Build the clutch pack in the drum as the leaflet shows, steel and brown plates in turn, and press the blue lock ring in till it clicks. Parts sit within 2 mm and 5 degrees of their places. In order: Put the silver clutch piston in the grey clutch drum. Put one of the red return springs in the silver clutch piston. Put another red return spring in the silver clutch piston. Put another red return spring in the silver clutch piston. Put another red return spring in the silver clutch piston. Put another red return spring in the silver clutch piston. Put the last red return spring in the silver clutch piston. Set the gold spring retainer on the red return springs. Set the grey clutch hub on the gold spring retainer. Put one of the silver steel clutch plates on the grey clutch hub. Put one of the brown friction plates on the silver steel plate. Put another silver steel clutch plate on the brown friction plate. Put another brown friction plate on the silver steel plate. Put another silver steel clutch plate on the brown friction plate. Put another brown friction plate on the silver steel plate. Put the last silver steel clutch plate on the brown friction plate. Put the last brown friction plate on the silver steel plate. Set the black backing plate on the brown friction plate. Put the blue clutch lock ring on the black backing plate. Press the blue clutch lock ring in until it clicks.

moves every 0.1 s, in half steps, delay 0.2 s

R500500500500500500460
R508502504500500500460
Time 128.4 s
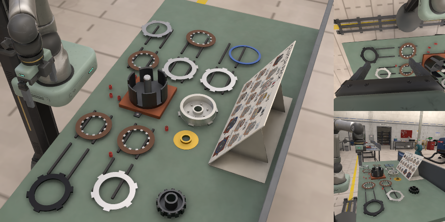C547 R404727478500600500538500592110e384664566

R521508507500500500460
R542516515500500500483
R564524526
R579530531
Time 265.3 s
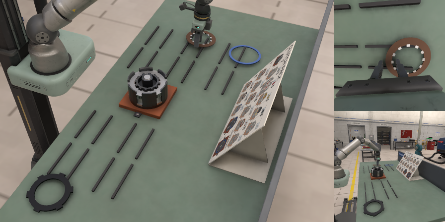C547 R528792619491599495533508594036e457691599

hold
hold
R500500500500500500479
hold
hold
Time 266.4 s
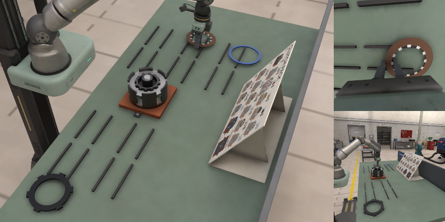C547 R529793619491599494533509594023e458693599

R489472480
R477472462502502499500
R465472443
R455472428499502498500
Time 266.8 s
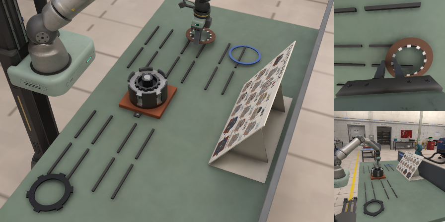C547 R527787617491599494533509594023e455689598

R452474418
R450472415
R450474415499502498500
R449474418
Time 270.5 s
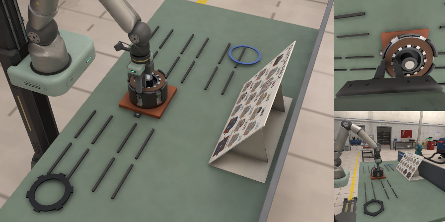C547 R473772527497600492539509592023e413656566

R500502497500500500510
R499502498500500500508
R500500500
hold
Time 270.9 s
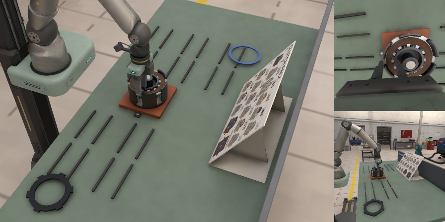C547 R473772527497600492539508592032e414656565

hold
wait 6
R500484500
R499468498
R492466493
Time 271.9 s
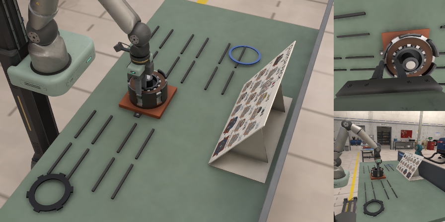C547 R473772527497600492539508592031e414656565

R486474483
R470486460502502499500
R454502439503502497507
R441514427
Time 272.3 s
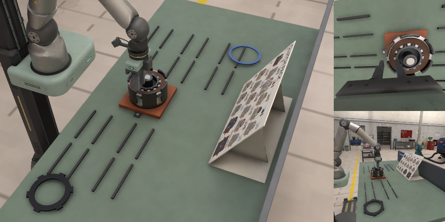C547 R471765525497600492539508592031e409654566

R437520422503500497500
R437520418503502497500
R435520416503502497500
R437520418503500497500
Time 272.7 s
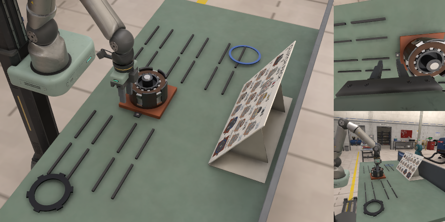C547 R461767512498600494540506592038e406654561

R437520418503500497500
R435520419
R435520419502502499500
R437520418503502497500
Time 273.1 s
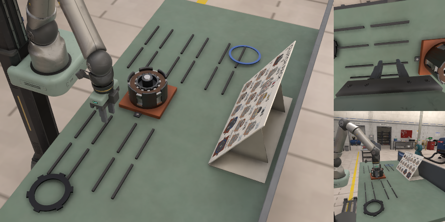C547 R445772491501600497540502591038e406656552

R437520418503500497500
R438520419503500497500
R438520419503502497500
R437520418
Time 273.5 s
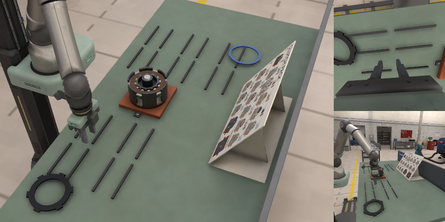C547 R430777473502600500541499591038e404661539

R437520422502500499500
R447516434503500497500
R460512450
R475508469
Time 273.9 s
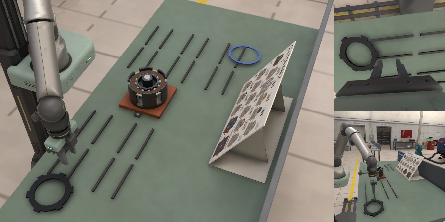C547 R416781455504600502542496591038e400669525

R487504484
R497500493
hold
hold
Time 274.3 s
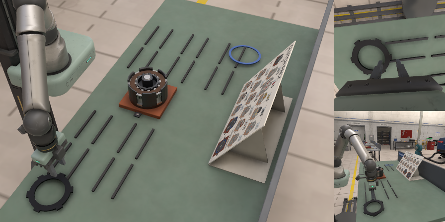C547 R409783447505600503542495591038e398673519

hold
hold
R500510500
R500522500
R501534502
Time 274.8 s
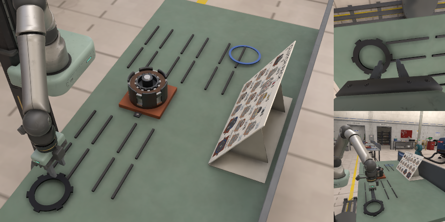C547 R409783447505600503542495591038e398673519

R501538502
R500534500
R500524500
R500514500
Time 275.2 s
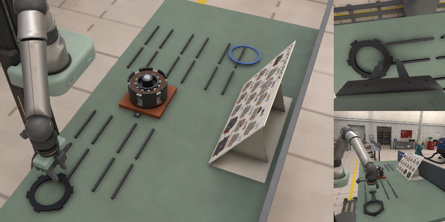C547 R410790447505600503542495591038e398676516

R500508500
R500504500
hold
R500500500500500500479
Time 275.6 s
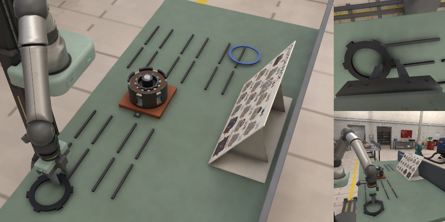C547 R410793447505600503542495591038e399677515

hold
hold
hold
R500500500500500500491
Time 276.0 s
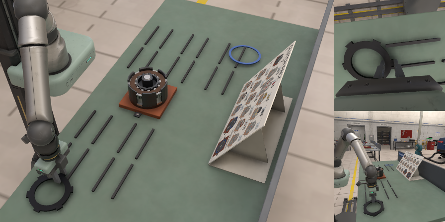C547 R410794447505600503542495591025e399677515

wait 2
R501488502
R503474503
R507470512
R517470525
R533472548
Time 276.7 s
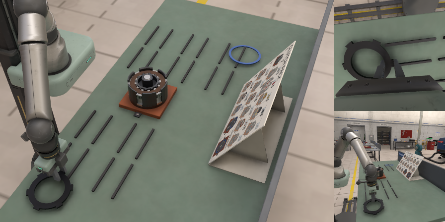C547 R410790448505600504542495591025e398676516

R545474566497500503500
R554474577
R559472583498498501500
R559472586
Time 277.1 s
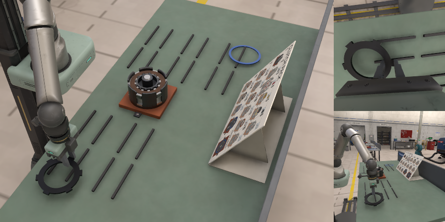C547 R418785460504600503542496591025e401669524

R559474586
R559474586498500501500
R559472586
R559472586500498503500
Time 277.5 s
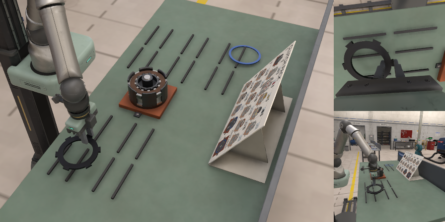C547 R432779479504600502541496591025e404661538

R560474585
R560474585498498501500
R559474586
R559474586498500501500
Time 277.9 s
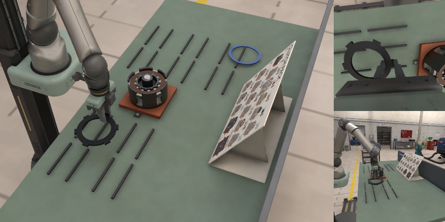C547 R445774498502600502541497591025e405656551

R560474585
R560474585498498501500
R559474586
R559478586498498501500
